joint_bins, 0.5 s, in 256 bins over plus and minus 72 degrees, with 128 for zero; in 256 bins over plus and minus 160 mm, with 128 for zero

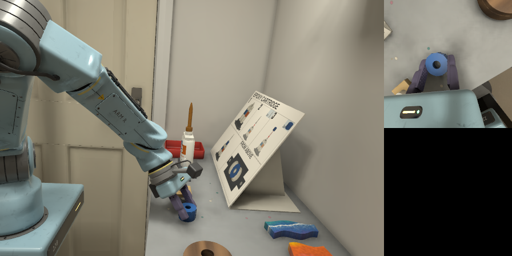R joints 64 42 73 135 -123 61 -85, 499 -114 872, 52 -28 -81, -48 -88 0, 38. Torso joints 426. Camera 434 -650 1222, 11 96 -26, 99 -9 9

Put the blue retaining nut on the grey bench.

128 128 128 128 128 128 128 184 128
